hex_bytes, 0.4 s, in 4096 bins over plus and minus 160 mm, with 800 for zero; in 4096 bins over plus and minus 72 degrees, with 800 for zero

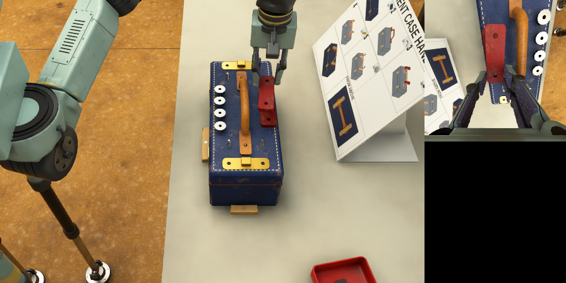R 111 640 687, 0 100 0, -99 0 11, 31. Base. Camera 1639, -1 78 62, 100 1 0

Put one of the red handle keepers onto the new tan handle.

6A988870C806800C3FC29800800800
